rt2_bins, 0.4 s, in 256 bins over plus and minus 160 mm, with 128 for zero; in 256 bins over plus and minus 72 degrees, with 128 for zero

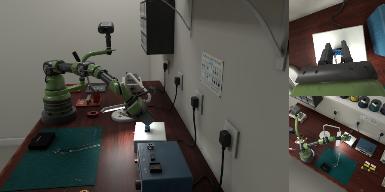R 544 86 112, 51 41 -76, 62 -78 0, 26. Camera 1152 -668 543, -61 73 -32, 77 64 -2

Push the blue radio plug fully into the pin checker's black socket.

0 129 129 125 128 128 128 184
